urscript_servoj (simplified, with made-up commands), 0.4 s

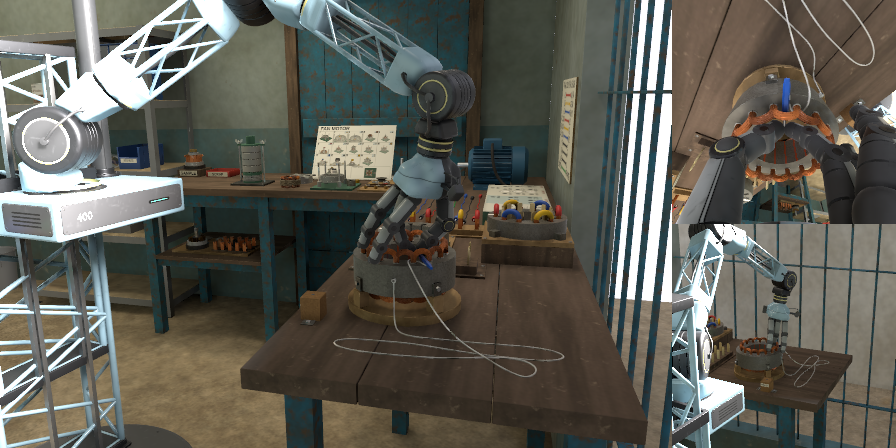R joints -29 50 -32 81 35 69 125, 779 177 137, -19 11 -98, -73 -68 7, 0, tips 0 -11 175, 30 95 177, 0 10 177, -30 94 176. Torso joints 497. Base. Camera 1075 -781 406, -42 88 -22, 90 43 -3
servoj([-0.5109, 0.8813, -0.5657, 1.4131, 0.6057, 1.2112, 2.1868])
rq_move(255)
set_thumb([0.000, -0.011, 0.175])
set_index([0.030, 0.095, 0.177])
set_middle([0.000, 0.010, 0.177])
set_ring([-0.030, 0.094, 0.176])
set_torso([0.497])
set_base([0.000, 0.000, 0.0000])

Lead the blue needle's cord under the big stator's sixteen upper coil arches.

servoj([-0.5081, 0.8761, -0.5659, 1.4124, 0.6056, 1.2139, 2.1861])
rq_move(253)
set_thumb([0.000, -0.012, 0.176])
set_middle([0.000, 0.012, 0.177])
set_base([0.000, 0.000, -0.0001])
